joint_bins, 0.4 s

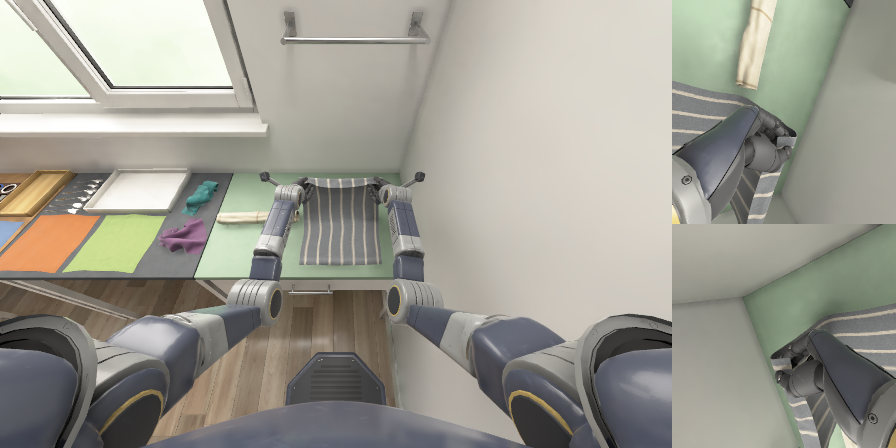R joints -14 38 21 49 -4 -36 137, 748 -156 1025, 91 39 -12, 6 -41 -91, 0, tips 16 43 122, 22 57 125, 4 58 125, -12 52 122, -27 55 109. L joints -13 38 10 48 -9 -35 152, 749 119 1025, 92 -38 -12, -6 -42 91, 0, tips 16 -45 122, 21 -57 125, 5 -56 124, -13 -52 122, -27 -55 109. Torso joints 780. Base. Head 0 54. Camera 108 0 1631, 58 0 -81, 0 -100 0

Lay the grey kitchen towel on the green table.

122 112 130 147 128 119 132 0 128 128 128 128 128 128 128 128 128 128 128 128 128 128 128 124 111 129 148 131 119 128 0 128 128 128 128 128 128 128 128 128 128 128 128 128 128 128 128 128 128 128 128 128
